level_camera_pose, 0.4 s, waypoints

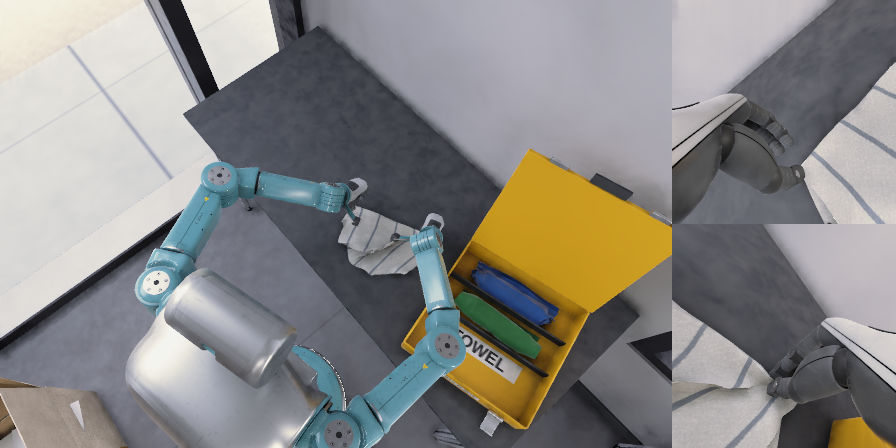R 219 1314 510, 0 100 0, 48 0 88, 0, tips 15 39 125, 21 51 126, 7 52 126. L 7 1280 609, 0 100 0, -56 0 -83, 25, tips 15 -28 124, 21 -68 125, 4 -69 125. Base. Camera 1339, -4 92 39, 100 4 0
R555828378500600500548500588000t500500500i500500500m500500500 L502820402500600500444500417025t500500500i500500500m500500500 B500500500

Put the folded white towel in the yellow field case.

R555829378t505534484i497477489m498488494 L507828402500600501449500414028t500503501i500500501m500500501
